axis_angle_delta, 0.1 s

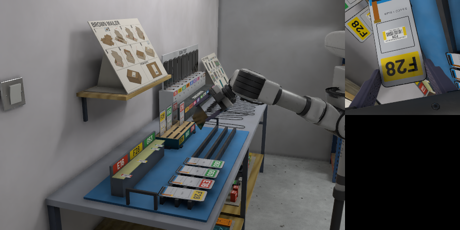R 671 -350 203, 79 -3 -61, -51 52 -69, 71. Camera 894 1137 632, -6 -96 -28, -100 6 -1

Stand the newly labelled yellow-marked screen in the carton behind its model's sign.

position: 2.5 -2.6 1.1; rotation: 0.66 -0.29 -0.70 19.4; gripper: 6.7
